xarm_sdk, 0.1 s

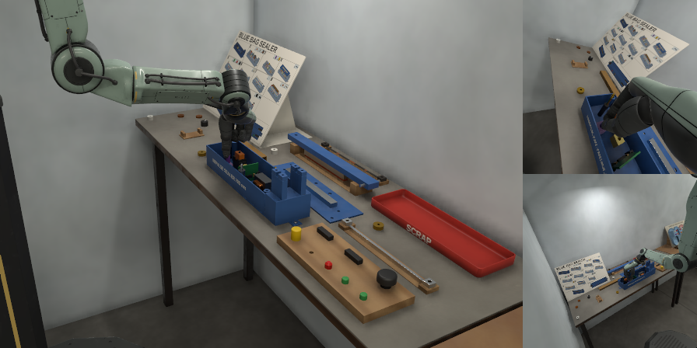R 496 42 71, -7 17 -98, 76 65 6, 0, tips 19 46 149, 23 61 150, 8 53 85, -13 49 76. Base. Camera -225 -1154 671, 51 74 -43, 83 -56 2
arm.set_servo_cartesian([495.8, 41.7, 70.9, 176.6, -10.3, 131.1])
arm.set_gripper_position(0)
arm.move_thumb(19.3, 46.3, 149.1)
arm.move_index(22.5, 60.9, 150.0)
arm.move_middle(7.9, 52.6, 84.6)
arm.move_ring(-13.5, 48.6, 75.7)
base.move(0.0, 0.0, 0.0)

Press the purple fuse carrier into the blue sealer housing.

arm.set_servo_cartesian([495.0, 42.2, 68.5, 176.7, -10.3, 131.1])
arm.move_thumb(19.9, 53.0, 147.1)
arm.move_index(24.0, 57.7, 149.0)
arm.move_middle(7.9, 52.5, 84.8)
arm.move_ring(-13.5, 48.6, 76.1)
